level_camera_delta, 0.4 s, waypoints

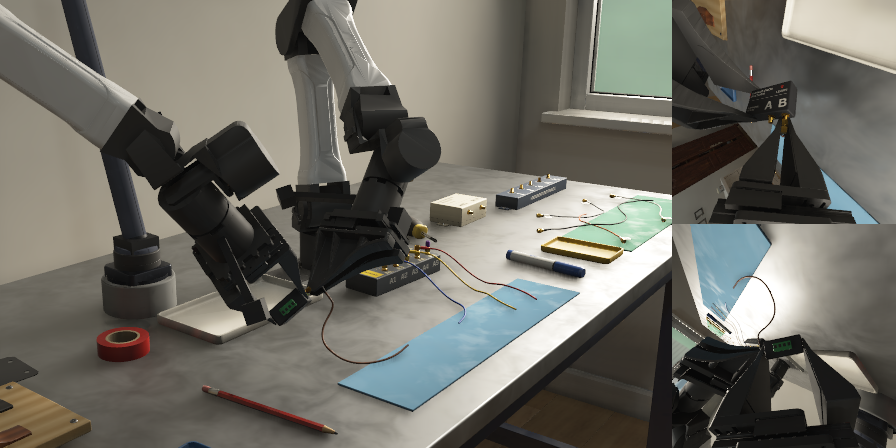R -58 345 893, 42 73 54, -77 60 -20, 44. L -25 344 954, -33 71 -62, 43 70 57, 7. Camera 417, 0 27 96, 100 0 0

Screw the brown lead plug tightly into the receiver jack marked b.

R500500499500500500490 L500500499436553484493
